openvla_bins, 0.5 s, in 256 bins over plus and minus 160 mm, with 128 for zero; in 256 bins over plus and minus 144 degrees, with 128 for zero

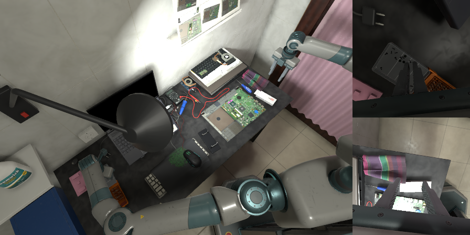R 591 -248 1213, 5 47 88, 64 66 -39, 56. L -364 326 1115, 5 47 88, 98 12 -13, 9. Base. Camera 1131, -5 -47 -88

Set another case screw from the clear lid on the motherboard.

128 128 128 128 128 128 112 127 126 129 128 128 128 19 128 128 128
